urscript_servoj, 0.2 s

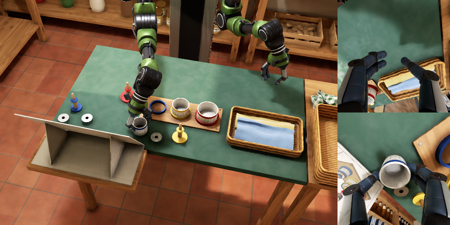R joints -18 29 68 -31 -70 -128, 675 -85 48, 0 0 -100, -86 50 0, 54, tips 0 -35 145, 12 36 146, -12 37 146. L joints 35 -11 132 -16 -84 -158, 347 440 127, 0 0 -100, 50 86 0, 31, tips 0 25 145, 12 -23 146, -12 -23 147. Torso joints 690. Base. Camera 1524 223 1187, -63 -13 -76, -22 97 1
servoj([-0.3123, 0.5047, 1.1793, -0.5358, -1.2234, -2.2375]) # right
rq_move(146) # right
set_thumb([0.000, -0.035, 0.145]) # right
set_index([0.012, 0.036, 0.146]) # right
set_middle([-0.012, 0.037, 0.146]) # right
servoj([0.6022, -0.1945, 2.3084, -0.2785, -1.4639, -2.7640]) # left
rq_move(193) # left
set_thumb([0.000, 0.025, 0.145]) # left
set_index([0.012, -0.023, 0.146]) # left
set_middle([-0.012, -0.023, 0.147]) # left
set_torso([0.690])
set_base([0.000, 0.000, 0.0000])

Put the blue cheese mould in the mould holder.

servoj([-0.3132, 0.5024, 1.2350, -0.5233, -1.2668, -2.2738]) # right
rq_move(175) # right
set_thumb([0.000, -0.022, 0.142]) # right
set_index([0.012, 0.025, 0.145]) # right
set_middle([-0.012, 0.025, 0.144]) # right
rq_move(192) # left
set_index([0.012, -0.024, 0.147]) # left
set_middle([-0.012, -0.024, 0.146]) # left
set_base([0.000, 0.000, -0.0001])
